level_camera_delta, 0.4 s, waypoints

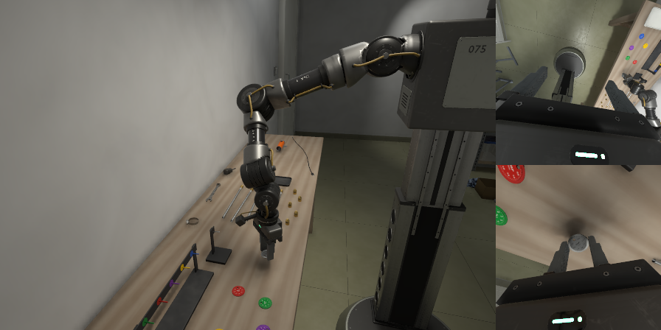R 42 630 737, -1 100 0, -40 -1 92, 37. L 466 43 418, 0 100 0, -96 0 28, 110. Camera 675, -1 40 92, 100 3 0

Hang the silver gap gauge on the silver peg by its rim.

R477483504503542533497 L500500500
